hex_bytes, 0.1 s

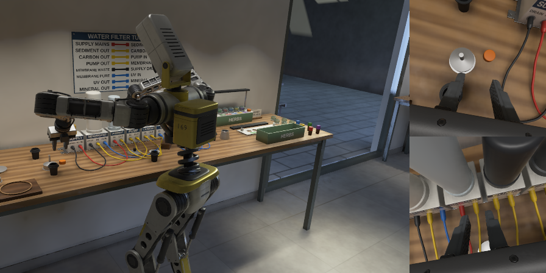R -394 565 1916, -29 87 39, 81 0 59, 24. L -628 609 1562, -28 88 39, 80 0 60, 40. Base. Camera 727, 2 31 95, 100 -7 0

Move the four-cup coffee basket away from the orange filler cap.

800800800800800800C74818787803800800800A28800800800
